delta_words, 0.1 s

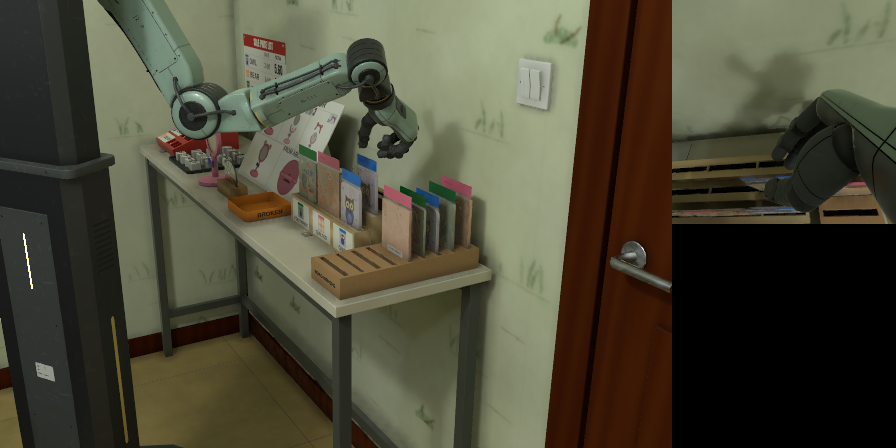R 87 380 1570, -36 74 57, 93 30 20, 23, tips 18 25 149, 27 67 150, 5 67 150, -13 49 80. Base. Camera 1472, 0 34 94, 100 1 0

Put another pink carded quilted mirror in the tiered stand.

R right 8 down 3 near 12 cw 17 tipleft 3 close 1i500500501m500500500r500500500 B500500500
